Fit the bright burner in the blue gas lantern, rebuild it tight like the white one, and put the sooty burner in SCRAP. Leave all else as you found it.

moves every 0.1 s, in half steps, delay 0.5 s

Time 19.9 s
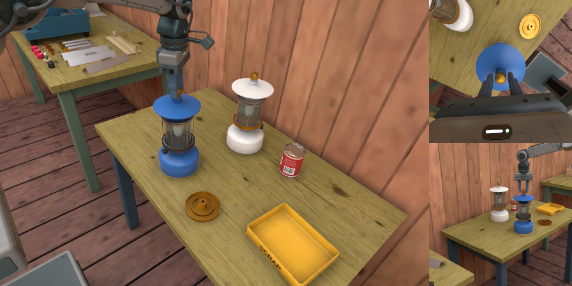C540 R480596423500600499467499405033e433518352

R500498500500620500500
R500500500500622498500
R500500500500622498500
R500500500500620500500
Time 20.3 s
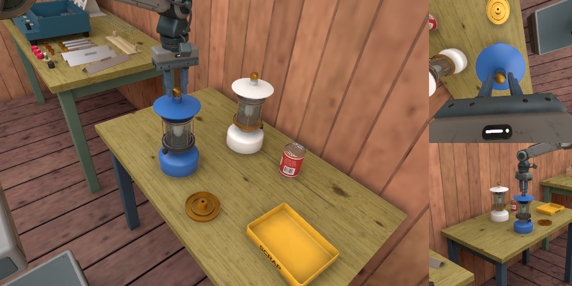C540 R480596423500600500406500465033e429516356

R500498500500620500500
R500500500500622500500
R500500500500622498500e486496515
R500500500500620498500
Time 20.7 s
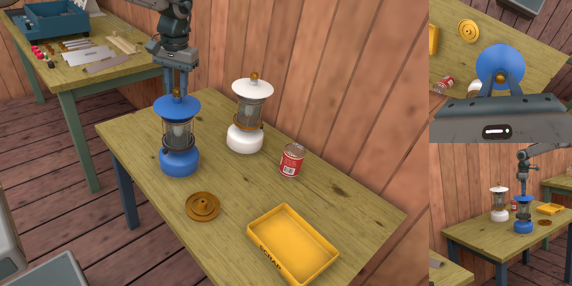C540 R480596423500600500414500550033e424514360

R500500500500620498500
R500500500500622498500
R500498500502622499500
R500498498502620499500
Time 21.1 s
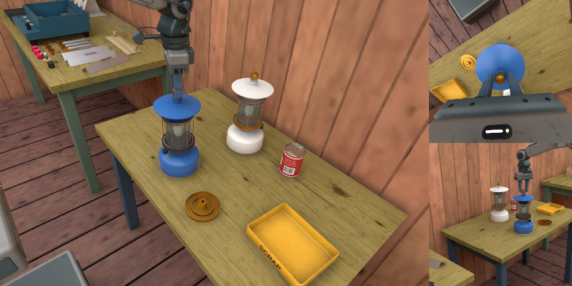C540 R480596423499600500484500599033e420513365

R500498500500620500500
R500500500500622500500
R500500500500622498500
R500500498500620498500
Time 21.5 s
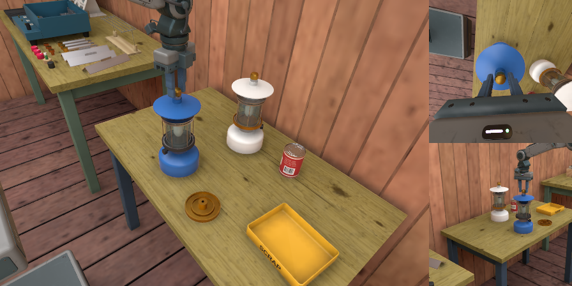C540 R480596423500600500566500575033e416513369

R500500500500616498487
R500500500500576500500e494502509
R500500500500530500500
hold
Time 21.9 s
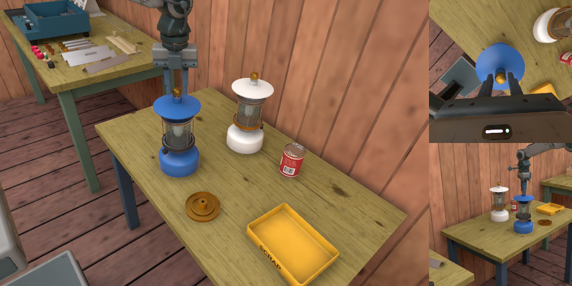C540 R480596423500600500600500497033e413513373

R500500500500496500500
R500500500500456500500
R500500500500410500500
R500500500500384502500
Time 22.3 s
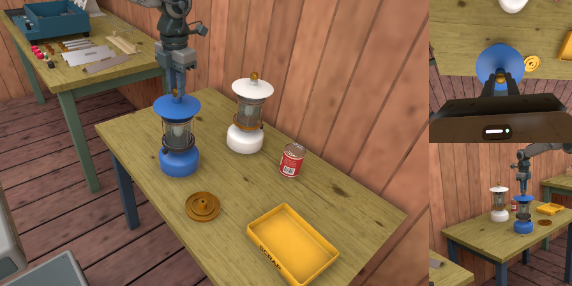C540 R480596423500600499570500429024e410514377

R500500500500378502500
R500500500500378502500
R500500500500380502500
R500500500500380502500
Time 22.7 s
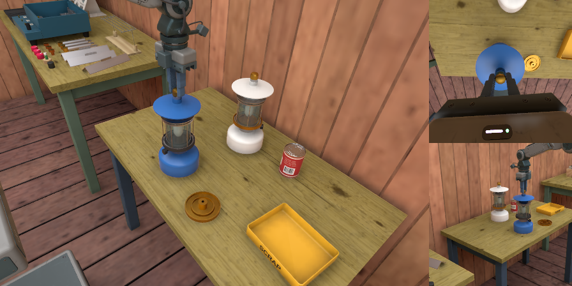C540 R480596423500600500571500430024e410513376

R500500500498378501500
R500500500498378501500
R500500500498378501500
R500500500498380501500
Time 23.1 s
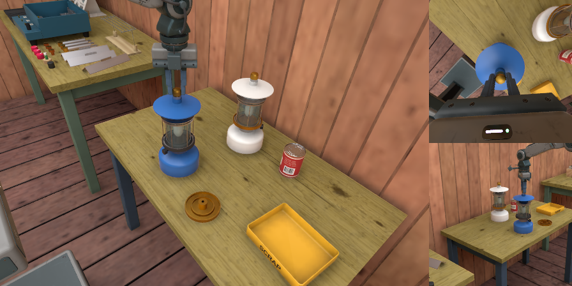C540 R480596423500600500599500516024e413513372

R500500500498380501500e524506477
R500500500498378501500
R500500500498378501500
R500500500498378501500
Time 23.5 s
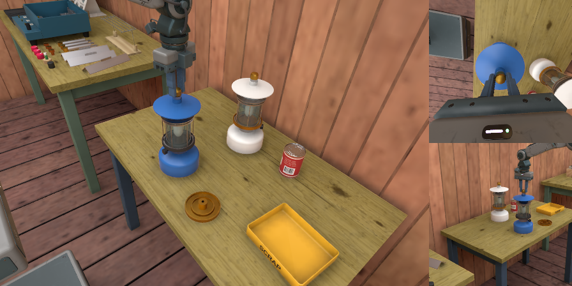C540 R480596423501600501550499587024e417512367

R500502500498378500500
R500502500498380500500
R500502500498380500500
R500502500500378500500
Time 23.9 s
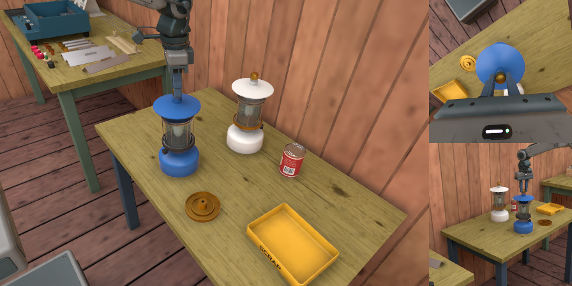C540 R480596423500600501465499594024e421513363

R500502502500378500500
R498502501500380500500e524512477
R498502501500380500500
R498502501500378502500
